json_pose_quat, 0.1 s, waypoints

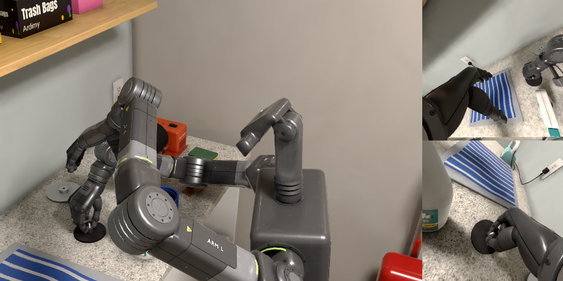R 573 -114 904, 0 0 -100, 48 88 0, 5, tips 15 32 124, 16 60 125, 6 44 73, -10 40 64, -22 39 58. L 478 17 1199, 0 0 -100, -100 0 0, 96, tips 15 12 123, 21 -106 124, 4 -106 125, -13 -107 122, -28 -104 102. Base. Camera 101 979 1831, 11 -87 -48, -99 -15 5
{"right": {"position": [0.573, -0.114, 0.904], "rotation": [0.001, -0.248, -0.969, 0.002], "gripper": 0.005, "thumb": [0.015, 0.032, 0.124], "index": [0.016, 0.060, 0.125], "middle": [0.006, 0.044, 0.073], "ring": [-0.010, 0.040, 0.064], "little": [-0.022, 0.039, 0.058]}, "left": {"position": [0.478, 0.017, 1.199], "rotation": [0.000, 0.707, -0.707, -0.001], "gripper": 0.096, "thumb": [0.015, 0.012, 0.123], "index": [0.021, -0.106, 0.124], "middle": [0.004, -0.106, 0.125], "ring": [-0.013, -0.107, 0.122], "little": [-0.028, -0.104, 0.102]}, "base": [0.000, 0.000, 0.000]}

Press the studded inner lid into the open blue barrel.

{"right": {"position": [0.572, -0.113, 0.908], "gripper": 0.000, "thumb": [0.017, 0.047, 0.119], "index": [0.018, 0.045, 0.120], "middle": [0.006, 0.044, 0.069], "ring": [-0.010, 0.040, 0.061], "little": [-0.020, 0.040, 0.055]}, "left": {"position": [0.478, 0.016, 1.200], "rotation": [0.000, 0.707, -0.707, 0.000]}}
